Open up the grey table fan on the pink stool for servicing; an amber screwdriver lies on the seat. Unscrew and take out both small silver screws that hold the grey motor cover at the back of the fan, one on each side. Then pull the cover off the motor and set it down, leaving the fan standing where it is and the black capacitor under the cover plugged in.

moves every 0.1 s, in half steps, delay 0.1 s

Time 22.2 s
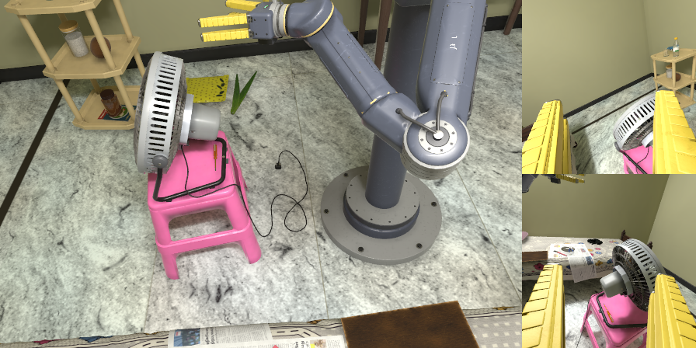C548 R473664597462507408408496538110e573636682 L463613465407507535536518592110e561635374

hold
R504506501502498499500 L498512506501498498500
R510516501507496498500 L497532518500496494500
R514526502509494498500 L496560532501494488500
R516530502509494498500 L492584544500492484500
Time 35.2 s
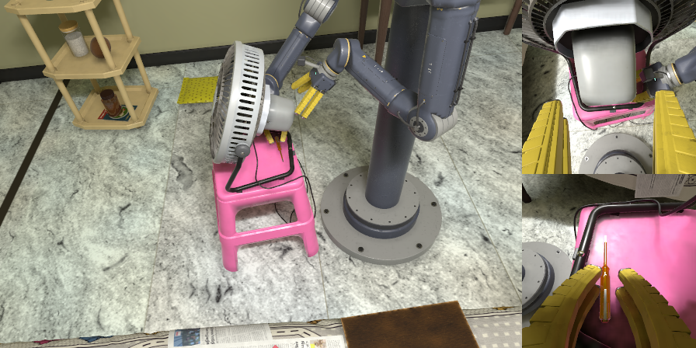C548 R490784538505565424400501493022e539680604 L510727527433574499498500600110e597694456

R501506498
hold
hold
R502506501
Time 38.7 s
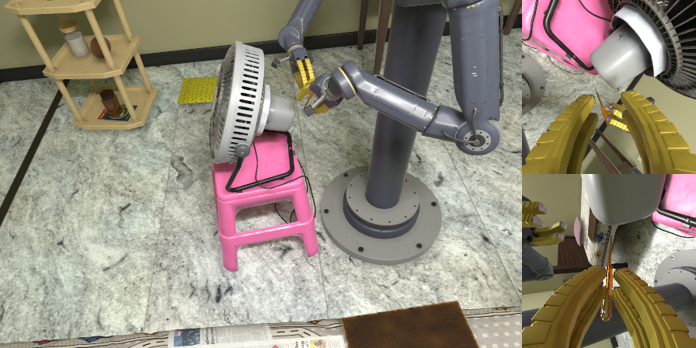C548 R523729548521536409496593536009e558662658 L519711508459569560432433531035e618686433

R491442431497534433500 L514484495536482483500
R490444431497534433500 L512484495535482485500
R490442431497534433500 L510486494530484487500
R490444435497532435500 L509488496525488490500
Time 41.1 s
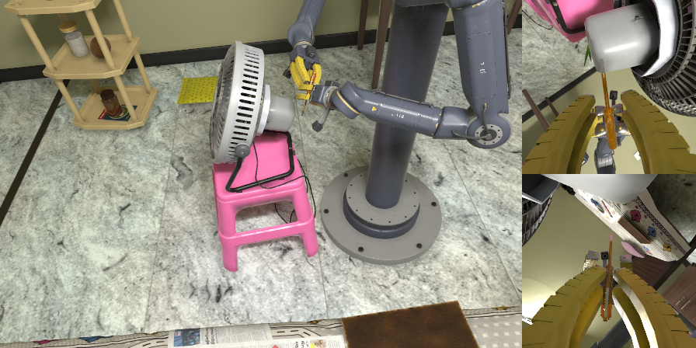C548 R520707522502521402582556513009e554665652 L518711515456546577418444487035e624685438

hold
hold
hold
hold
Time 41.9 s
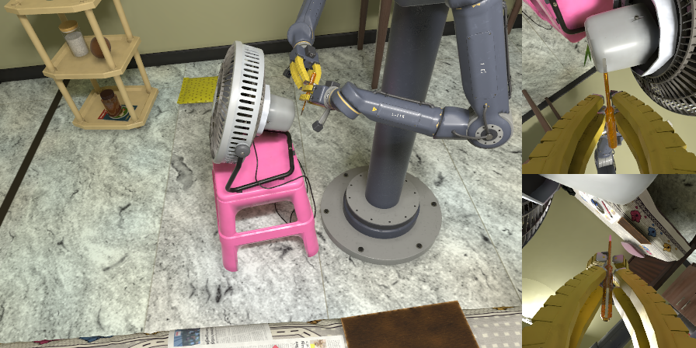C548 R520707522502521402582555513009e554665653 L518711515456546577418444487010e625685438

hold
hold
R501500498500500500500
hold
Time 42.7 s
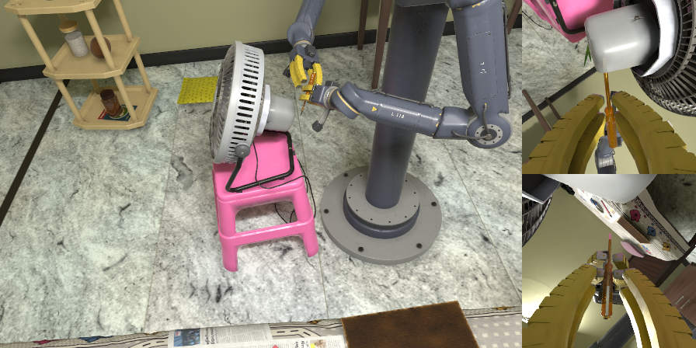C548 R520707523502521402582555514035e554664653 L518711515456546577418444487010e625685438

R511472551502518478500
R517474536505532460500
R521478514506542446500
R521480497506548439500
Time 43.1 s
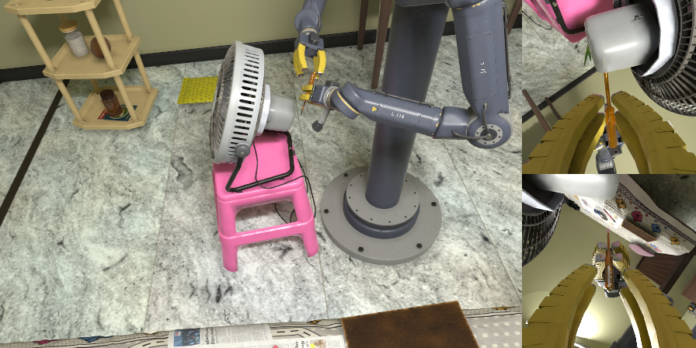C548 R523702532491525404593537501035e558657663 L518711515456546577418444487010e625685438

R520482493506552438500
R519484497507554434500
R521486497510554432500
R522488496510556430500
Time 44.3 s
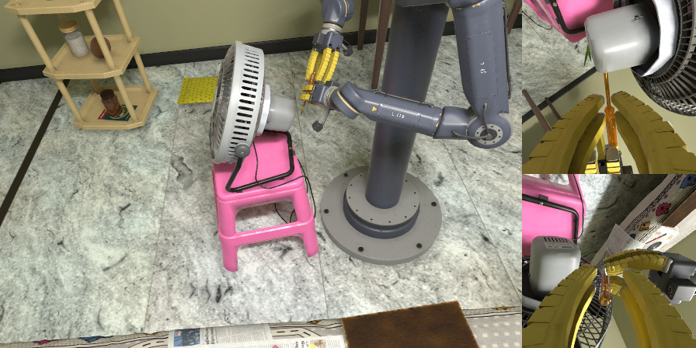C548 R526704522465567435545451425035e543663648 L518711515456546577418444487010e625685438

R494512490
R499504498500500500465
hold
hold
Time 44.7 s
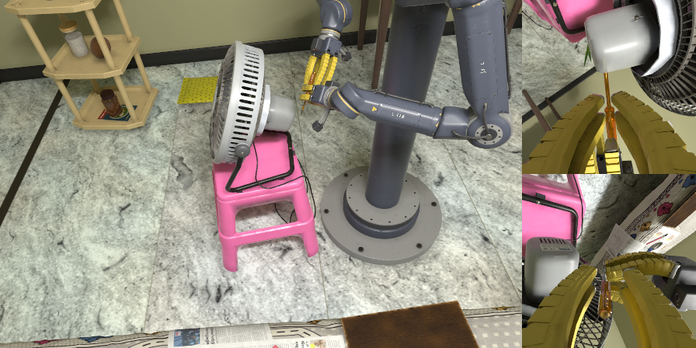C548 R525707520465567435545451425035e543664645 L518711515456546577418444487010e625685438

hold
hold
hold
hold
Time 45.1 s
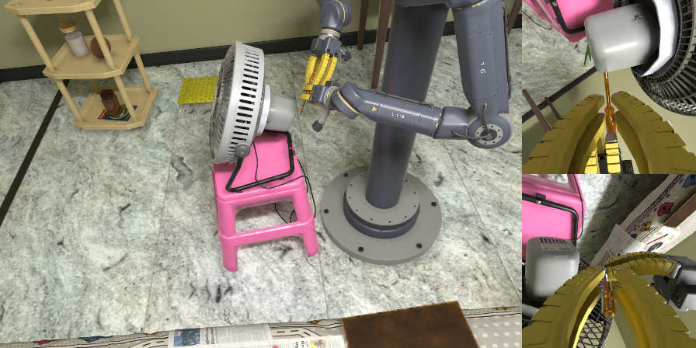C548 R525707521465567435545451425013e543664645 L518711515456546577418444487010e625685438

hold
hold
hold
L501500502500502500524
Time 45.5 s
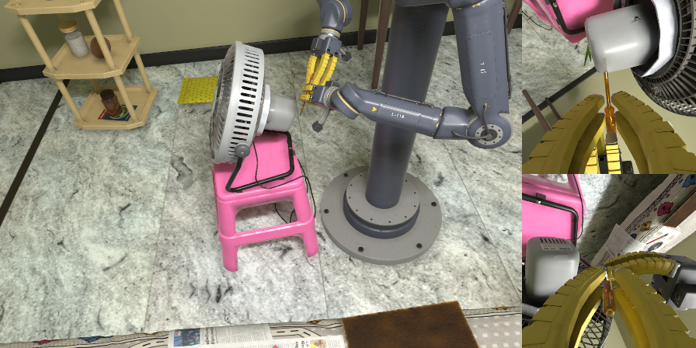C548 R525707521465567435545451425010e543664646 L518711515456546577418444487010e625685438

hold
hold
hold
hold
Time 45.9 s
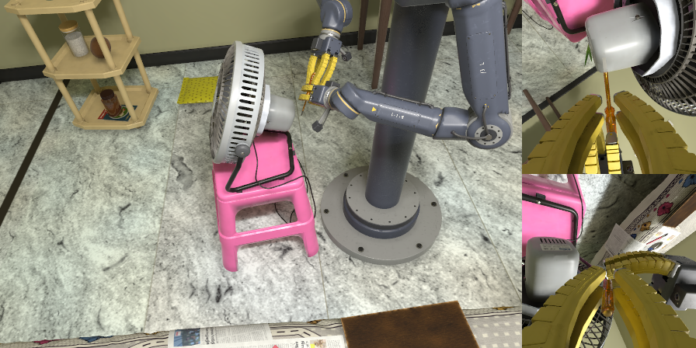C548 R525707521465567435545451425009e543664646 L518711515456546577418444487022e624685438

hold
hold
hold
L518480465501498498500
R501498502 L534462437e537466440
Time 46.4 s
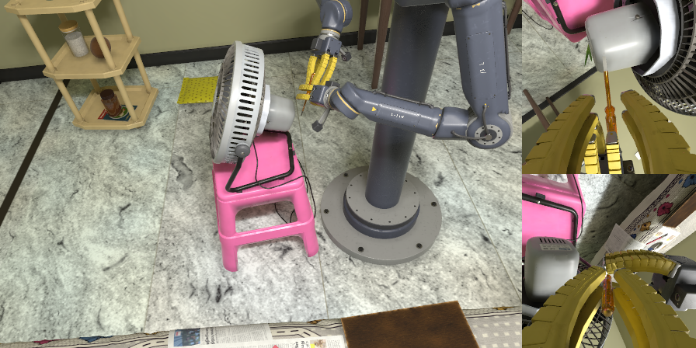C548 R525707521465567435545451425009e543664645 L518711516456546577418444487035e624685438

R508488517 L531468446e532470451
R510480540496498499500 Le513488483
R507488572489494495500
R504504594479492492500e538414614
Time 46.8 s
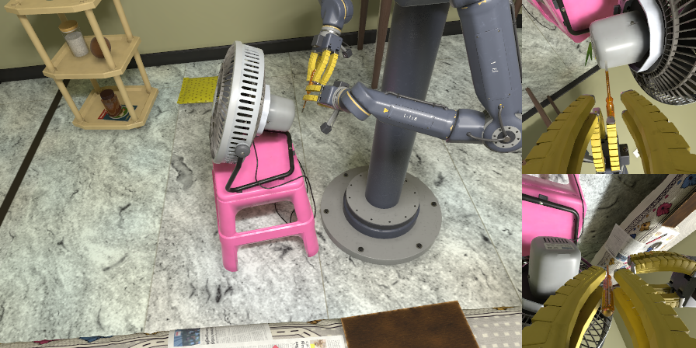C548 R526705524465567434545450426009e544662649 L523706507456547577418445487035e629680429

R498518607473492491500e548406614
R494526606472490490500
R492530606472490490500
R492530608472490490500
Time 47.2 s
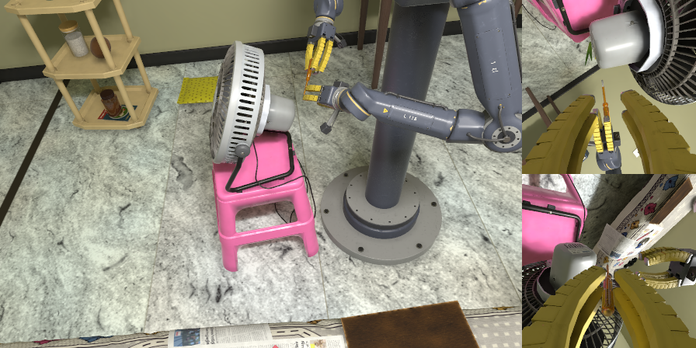C548 R526707544473557422546437438009e553645671 L523706507456547577418445486035e629680429

R490532605472490490500
R485534602470488490500
R471540585468488487500
R445552560464488486500
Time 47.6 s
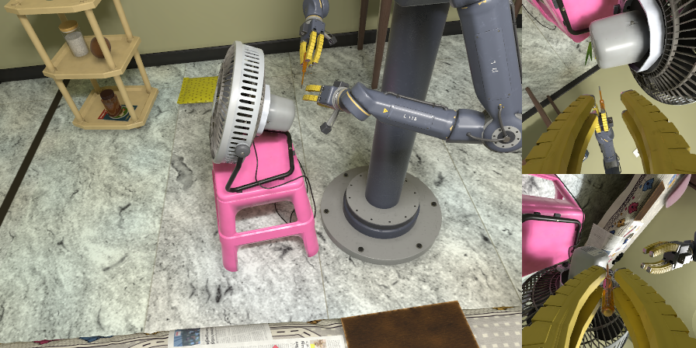C548 R524714566483542411545423455009e560634680 L523706507456547577418445486035e629680429

R426556530464488486500
R421554510466488487500
R422552504470490490500
R421546493473492491500
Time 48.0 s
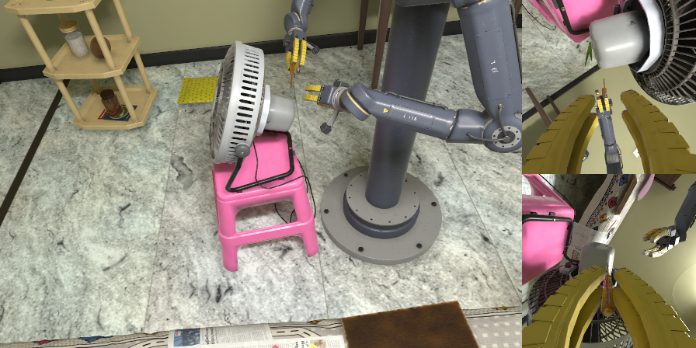C548 R511725576494520402540411480009e550644670 L523706507456547577418445486035e629680429

R417540484477494492500
R418530474483496493500
R430516467491498495500
R451504466
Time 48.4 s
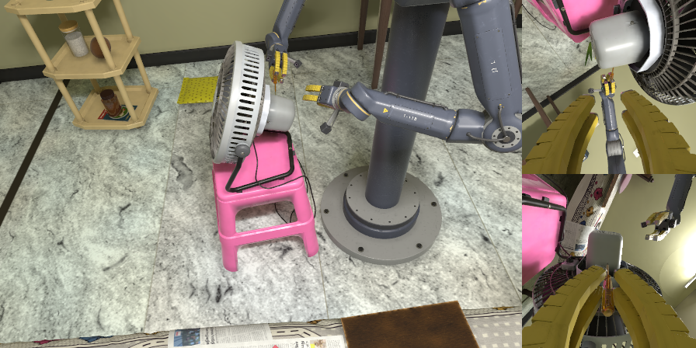C548 R494734574500503400536407497009e537658649 L523706507456547577418445486035e629680429

R475500479
hold
R499500498
hold
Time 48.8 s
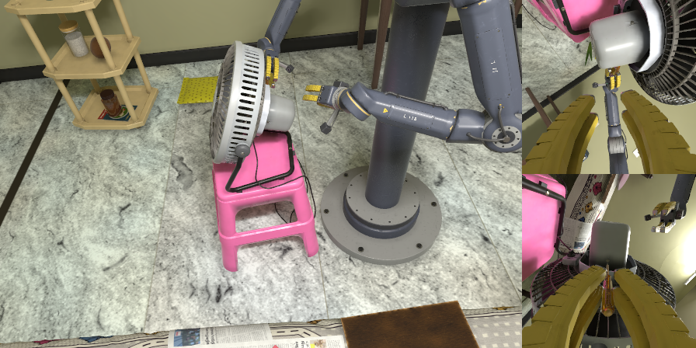C548 R488734570500502400535406498009e533661642 L523706507456547577418445486035e629680429

hold
R500496492499500502500
R502494486
R502496484
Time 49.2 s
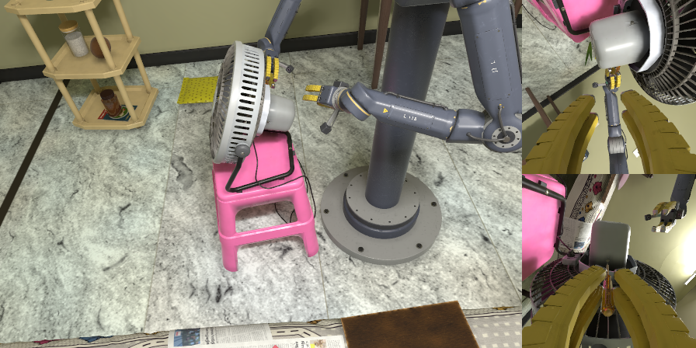C548 R488734569500502400535406498009e533661642 L523706507456547577418445486035e629680429

R501498488
R499500489
R500500492
hold
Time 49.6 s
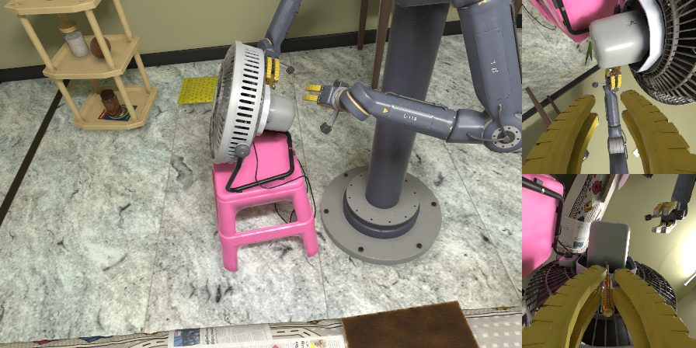C548 R488734567500502400536407498010e533660642 L523706507456547577418445487035e629680429

hold
hold
R499498498
R499498502
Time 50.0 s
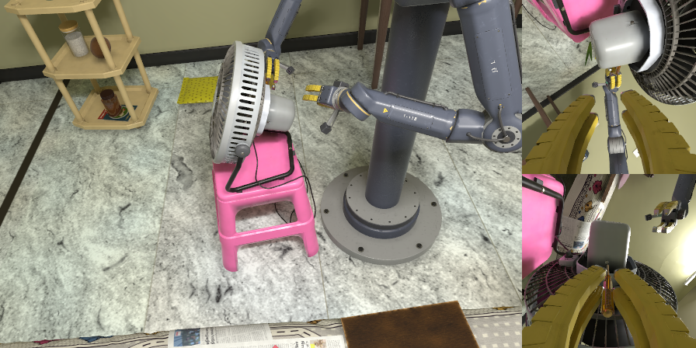C548 R488734567500502400536407498010e533661642 L523706507456547577418445486035e629680429

R495500503
R493502502
hold
hold
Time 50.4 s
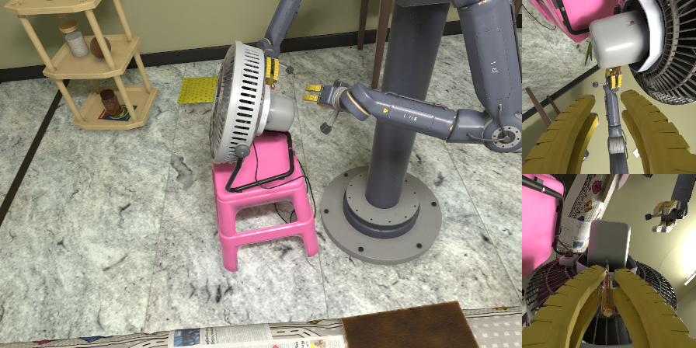C548 R487734567500502400536407498009e533661642 L523706507456547577418445486035e629680429

R499500502
hold
hold
R502502499
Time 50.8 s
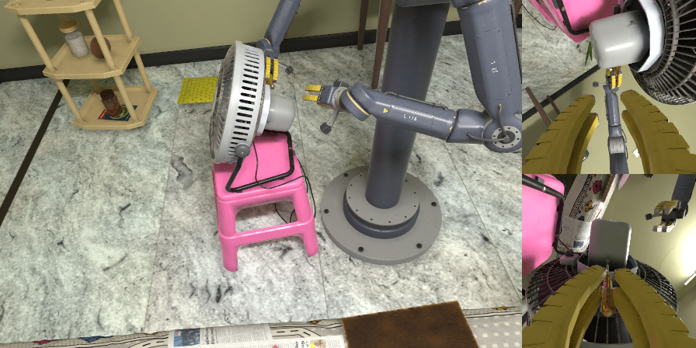C548 R487734568500502400536407498009e533661641 L523706507456547577418445486035e629680429

R505502497
R505502495
R501500496
R499500496
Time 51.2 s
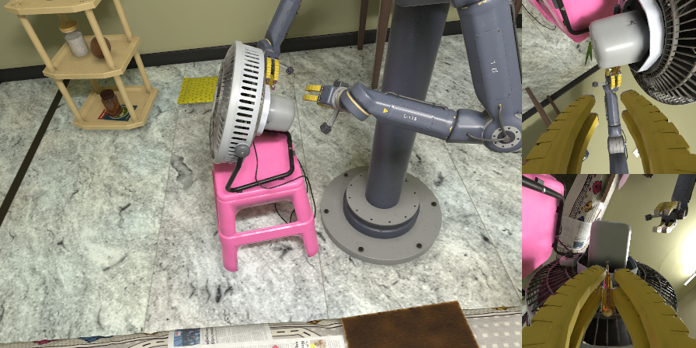C548 R488734567500502400536407498009e533661641 L523706507456547577418445486035e629680429

R500500494
hold
hold
R497504495499498533500
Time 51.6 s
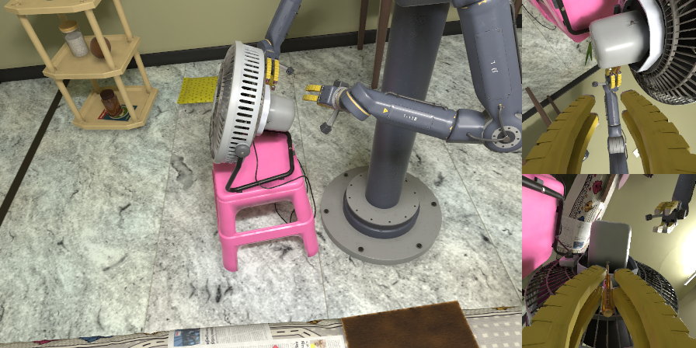C548 R488734567500502400536407498010e533661641 L523706507456547577418445486035e629680429

R497508497498498568500
R495510497499498589500
R493510496499498595500
R491508495500498601500
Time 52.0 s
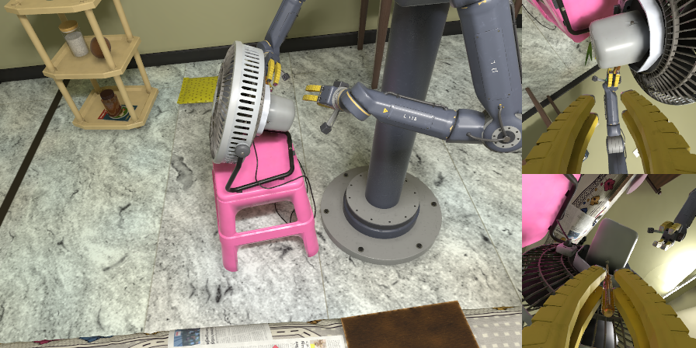C548 R487735567500502400568427499010e534664639 L523706507456547577418445486035e629680429

R488504497500498608500
R486504496499498612500
R483500495500496616500
R486500496499498620500
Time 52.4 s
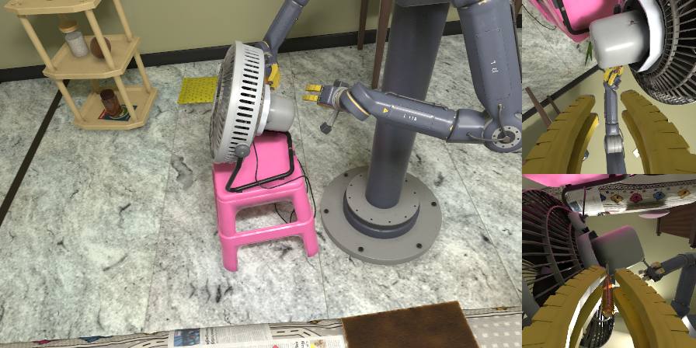C548 R484736567501502400600492500010e535667635 L523706507456547577418445486035e629680429

R486494496500498622500
R488492497500498622500
R488488497500498622500
R493488496499498620500
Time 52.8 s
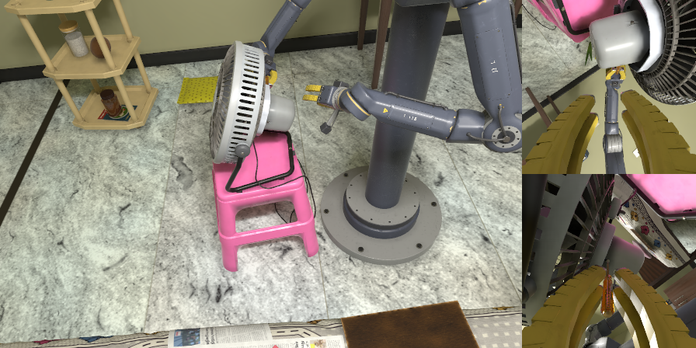C548 R482735567501502400572569502010e536668634 L523706507456547577418445486035e629680429

R497486497499498618500
R499484496500498616500e512498518
R501484496501498612500
R503486497501498604500
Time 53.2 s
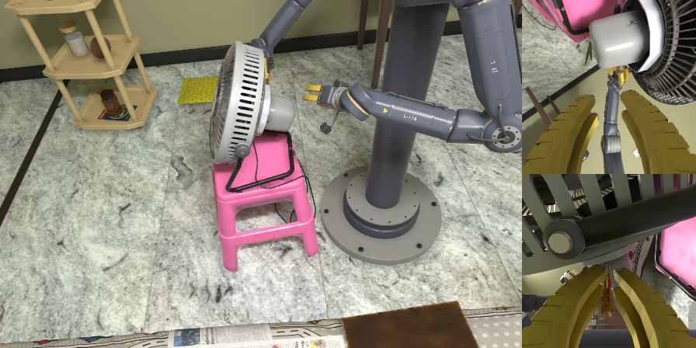C548 R481733567500503400497600503010e539668636 L523706507456547577418445486035e629680429

R505490497498498599500
R509492496498498593500
R509492496499498581500
R504494501500498548500
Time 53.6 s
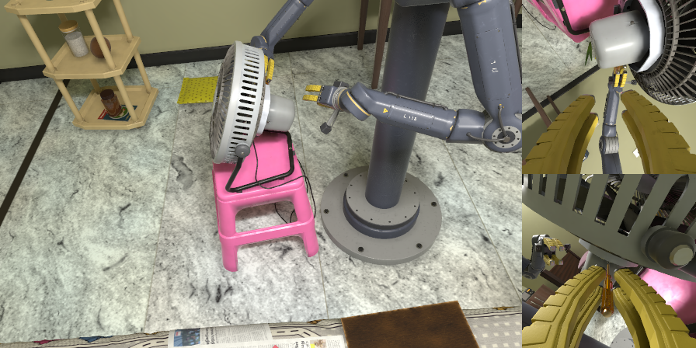C548 R481730567500503400433574502010e542669639 L523706507456547577418445486035e629680429

R501498504499500510500
R496502507498500475500
R498504508498502452500
R493506504499502434500
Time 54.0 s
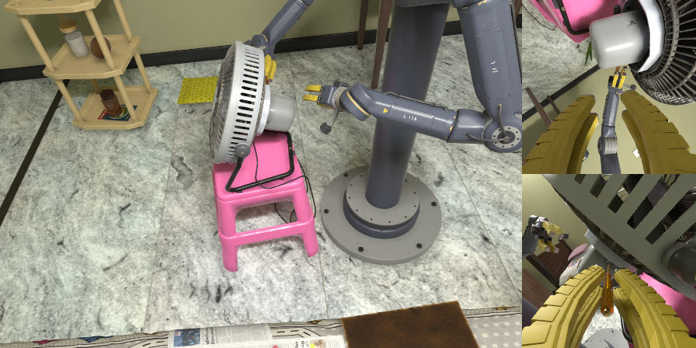C548 R482730567500503400424564502009e543669639 L523706507456547577418445486035e629680429

R495510503501502419500
R492510500502500407500
R496510499502502401500
R496512499502502393500
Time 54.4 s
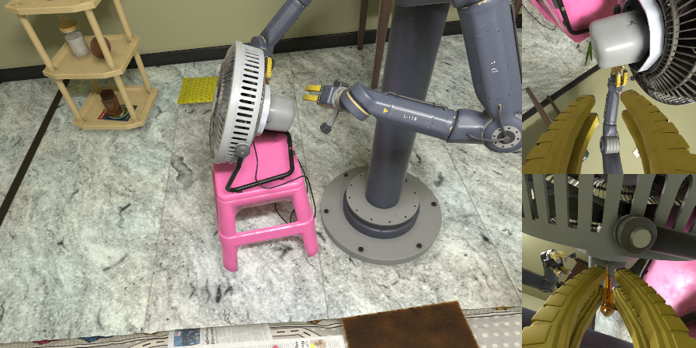C548 R481731568501503400469595502009e540668637 L523706507456547577418445486035e629680429

R504516501500504386500
R504514501501504382500
R508514500502502378500
R509512498500502376500
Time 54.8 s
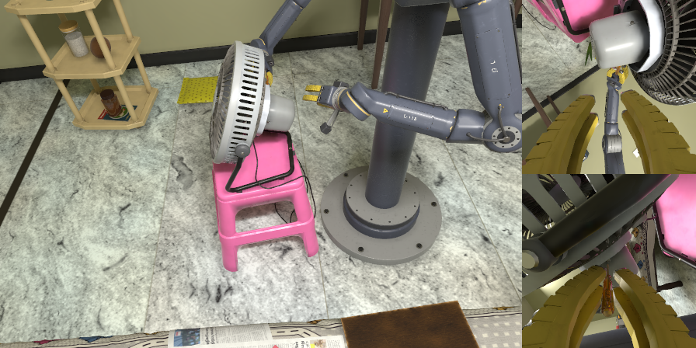C548 R481734568501503400546589503009e537668635 L523706507456547577418445486035e629680429

R511510499500502376500
R514506502501502380500e494492509
R514502502501502382500e494488515
R515498500501502388500
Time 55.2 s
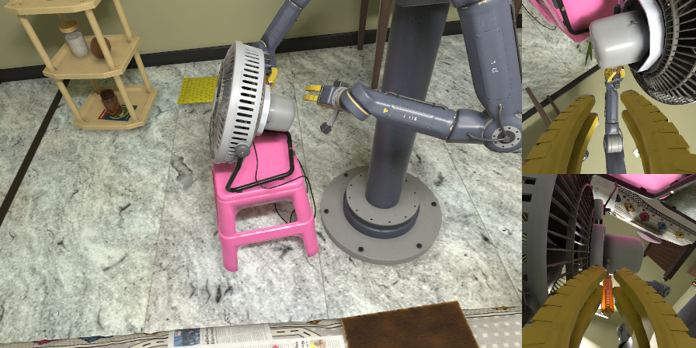C548 R483736568501502400598522501009e535667634 L523706507456547577418445486035e629680429

R513496499501502395500
R511494499499502402500
R508494500500502415500
R506496500500502446500
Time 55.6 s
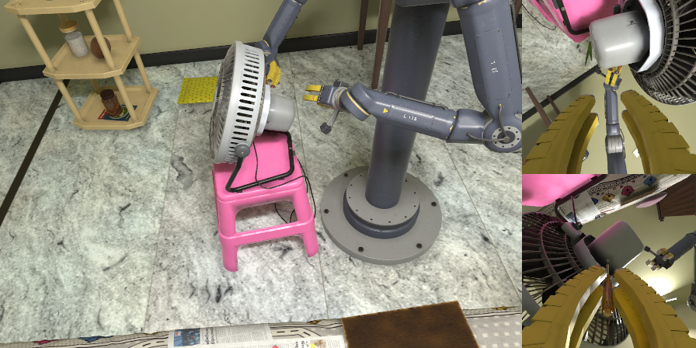C548 R486736568501502400586449500009e535665638 L523706507456547577418445486035e629680429

R502498501499500479500
hold
R500500500500500500500
hold
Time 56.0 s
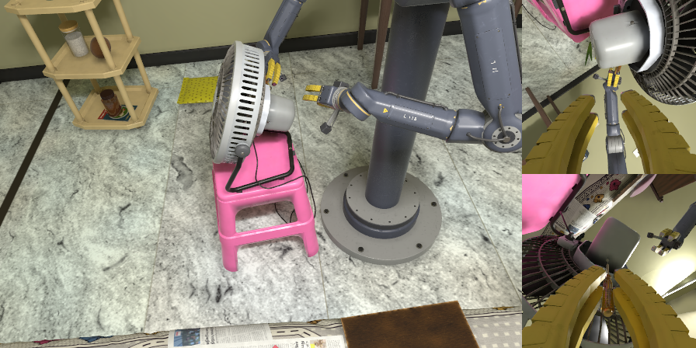C548 R486735568500501400571430499009e534664639 L523706507456547577418445486035e629680429

hold
R502502499
R503504497
R503504497
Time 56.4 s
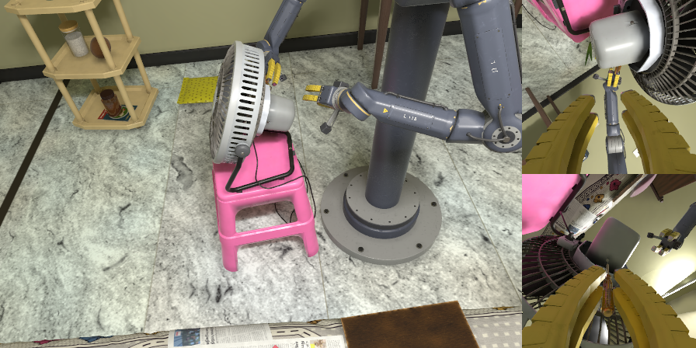C548 R486735568500502400571430499009e535664639 L523706507456547577418445486035e629680429

R501502496
R502500494
R500500492
hold
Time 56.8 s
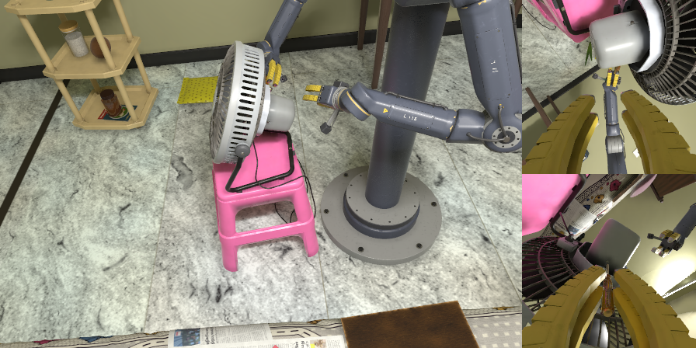C548 R487736567500502400571430499009e535664639 L523706507456547577418445486035e629680429

hold
hold
R497500495500498531500
R495502497501498566500
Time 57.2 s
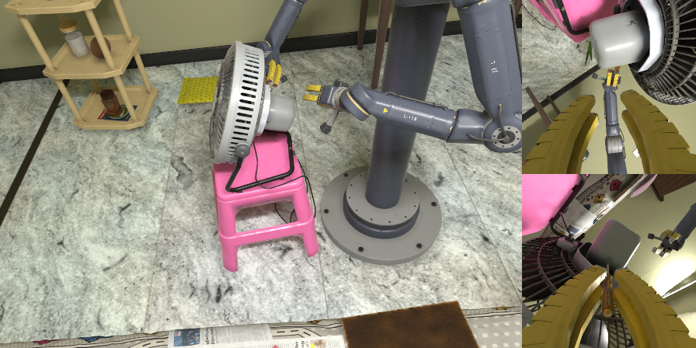C548 R487736567500502400571430499010e535664638 L523706507456547577418445486035e629680429

R491504495499498587500
R488504497499498595500
R486502496499498603500
R486500496500498608500
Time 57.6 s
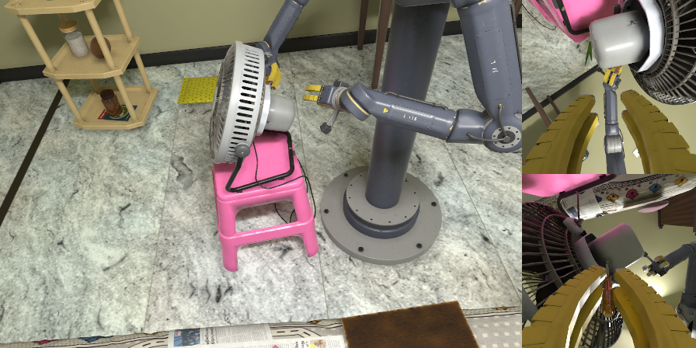C548 R485736567501502400597477500010e536666636 L523706507456547577418445486035e629680429

R485498496499496612500
R485492496500496616500
R486490496499498620500
R488488497498498622500
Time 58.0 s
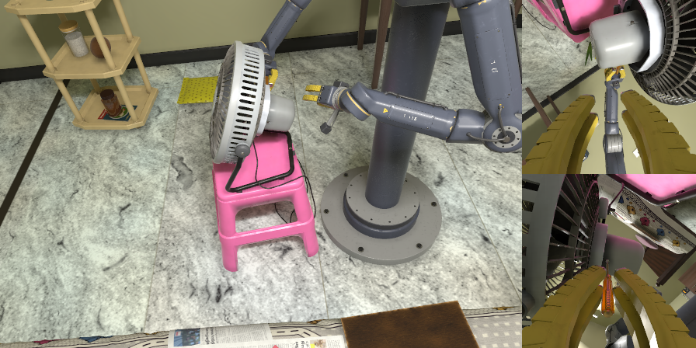C548 R482736567501502400585552502010e536668633 L523706507456547577418445486035e629680429

R493488496499498620500e506498510
R495484497501498620500
R499484498500498616500
R501486496499498612500
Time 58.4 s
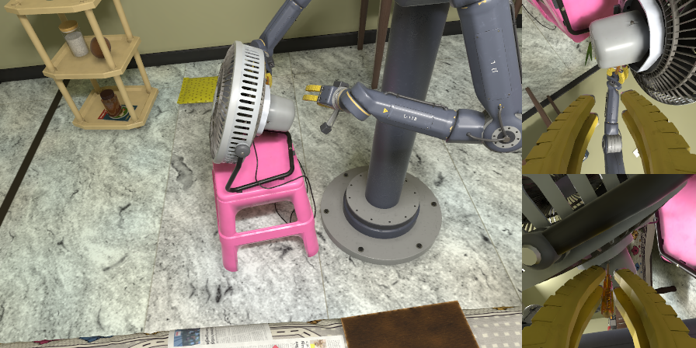C548 R481733567501503400518598503010e537668635 L523706507456547577418445486035e629680429

R503486497499498605500
R505486495500498601500
R505488497500498593500
R507492498499498581500
